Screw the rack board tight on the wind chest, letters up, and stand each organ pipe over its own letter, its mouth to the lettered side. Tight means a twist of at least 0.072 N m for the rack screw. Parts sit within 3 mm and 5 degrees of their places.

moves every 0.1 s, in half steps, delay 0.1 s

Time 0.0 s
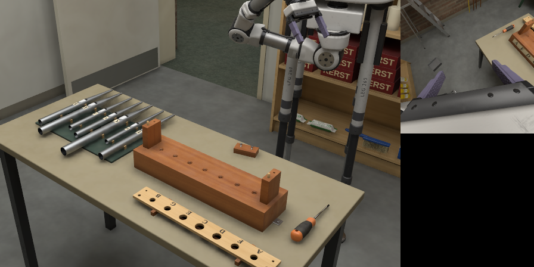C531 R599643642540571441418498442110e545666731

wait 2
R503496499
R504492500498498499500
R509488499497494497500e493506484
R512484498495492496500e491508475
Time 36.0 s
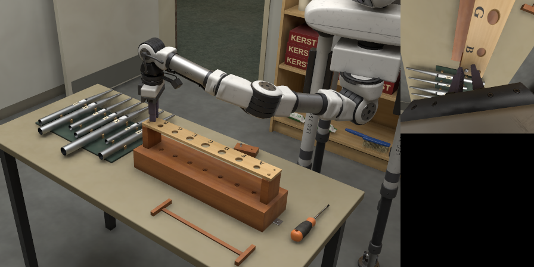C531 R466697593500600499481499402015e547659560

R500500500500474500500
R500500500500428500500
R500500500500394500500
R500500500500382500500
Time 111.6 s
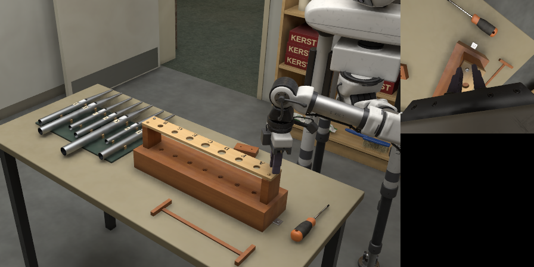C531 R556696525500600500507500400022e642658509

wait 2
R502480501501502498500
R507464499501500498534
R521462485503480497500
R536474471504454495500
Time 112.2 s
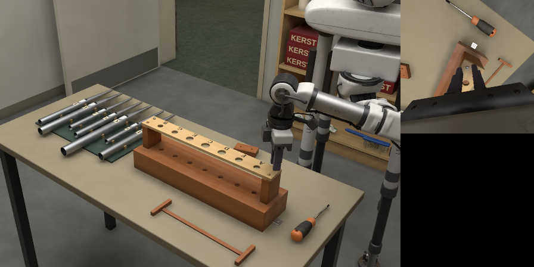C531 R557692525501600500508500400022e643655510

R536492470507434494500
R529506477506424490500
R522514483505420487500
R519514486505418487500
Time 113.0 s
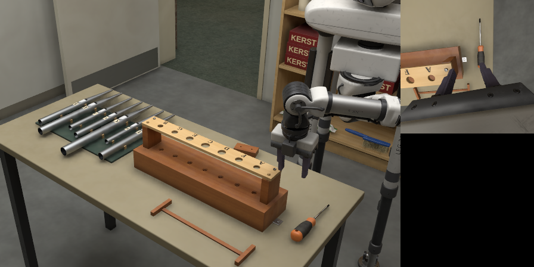C531 R567693516511599513592495461056e650644516

R514512486499420480500e497492503
R514514486498420480500e496502498
R512516486497420477500e493494501
R511514485495420476500e491502496
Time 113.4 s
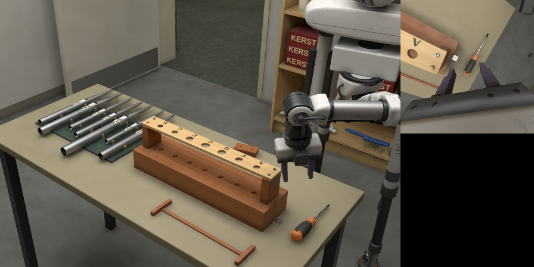C531 R571696513516597519596480519056e649642516

R508514486495420476500e491502496
R509518484494422474500e487496499
R508516486493422471500e487504495
R506516485491422470500e484502496
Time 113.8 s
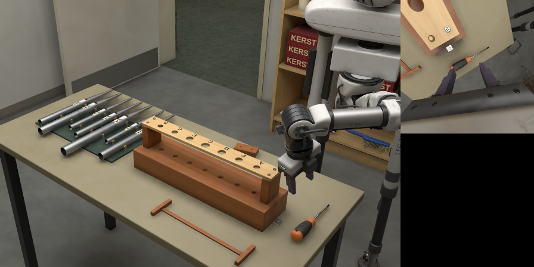C531 R573699510522594526565467568056e647643515

R504518484489424469500e480490501
R502516486489424469500e481502494
R499516487487424469500e480506492
R500520485488426467500
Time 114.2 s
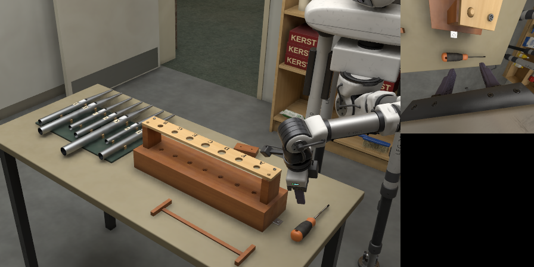C531 R573703507526591532510465593056e643643514

R500518485487426464500
R498518484485426463500e473506493
R498522484483428463500e472512490
R498530484483432463500
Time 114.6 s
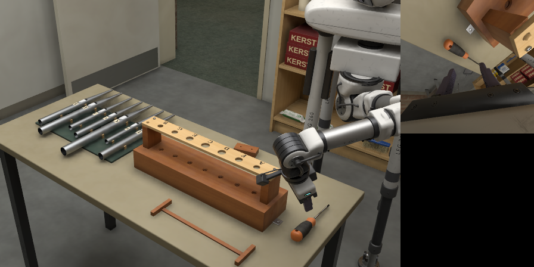C531 R573707504531587538453480586056e637643513

R502542486487446469500
R504552491489462478500
R507550499494478489500
R508536506
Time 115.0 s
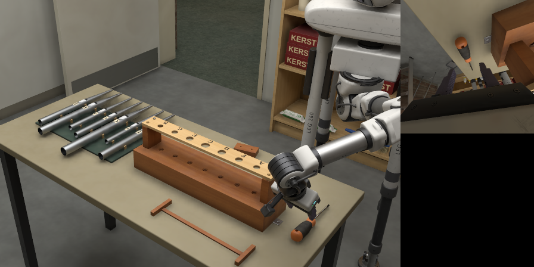C531 R574716502535584542423499564056e633645512

R507518505
R503506503
hold
R500500500
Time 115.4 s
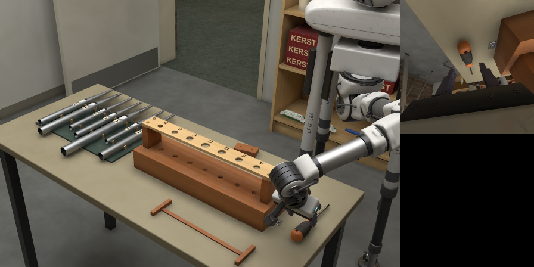C531 R575720502534584542422500563056e634646512

R500502500
R503510503
R505522509
R510538513498502499500
R511548515
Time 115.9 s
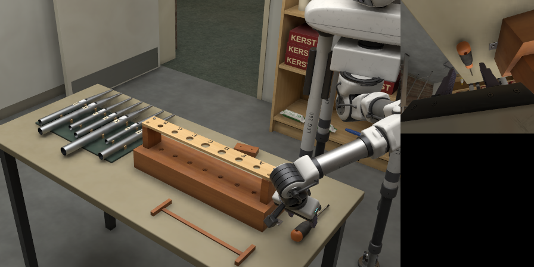C531 R575723504534584542422500563056e635648511

R510548513
R507542509
R505532504
R501520503
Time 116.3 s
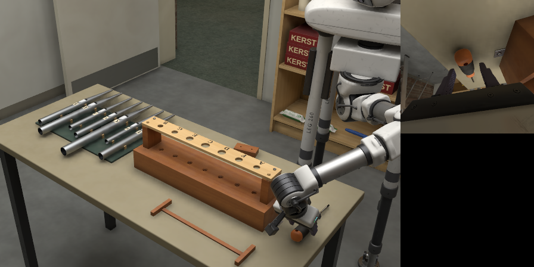C531 R577732506535584541423501564056e636651510

R500510500
hold
hold
R500498500500500500460
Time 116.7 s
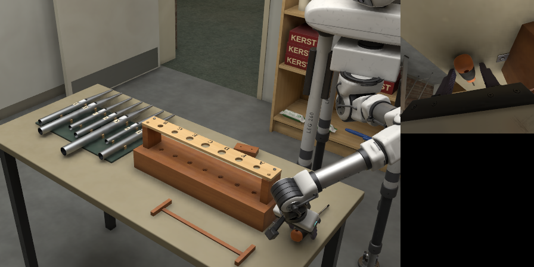C531 R578734506535584541423501564056e636652510

R500498500500500500460
R500500500500500500460
R500500500500500500460
R500500500500500500467
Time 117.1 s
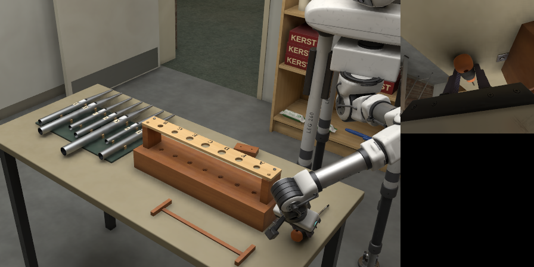C531 R577734506535584541423501564033e636652510

hold
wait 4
R500480500
R500456500
R496424505499502502500
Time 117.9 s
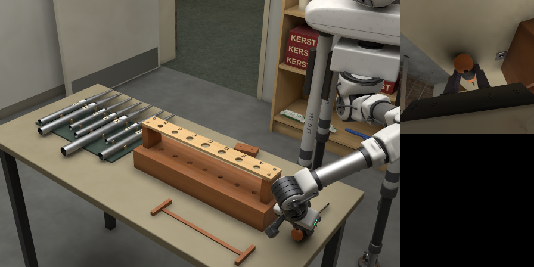C531 R577730506535585541423501564033e637650511

R489398511501502503500e513464516
R477380519501502509500e515468515
R467376528500504515500e517480511
R460374533500508522500e518484509
